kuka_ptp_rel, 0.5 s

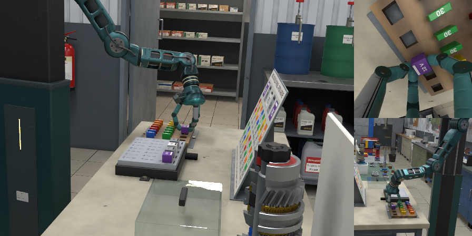R joints 61 26 58 -40 -77 -96, 240 -431 43, 0 0 -100, 74 67 0, 17, tips 0 -7 152, 32 18 152, -6 3 152. Torso joints 812. Base. Camera -1278 -896 480, 92 31 -25, 33 -94 5

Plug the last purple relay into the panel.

PTP_REL {A1 2.60, A2 -2.54, A3 15.40, A4 1.53, A5 -8.37, A6 -10.22}
GRIP(35.8)
SET_thumb({thumb_x 0.0, thumb_y 14.8, thumb_z -15.4})
SET_index({index_x -19.4, index_y -11.5, index_z -18.4})
SET_middle({middle_x 16.0, middle_y -9.2, middle_z -24.4})
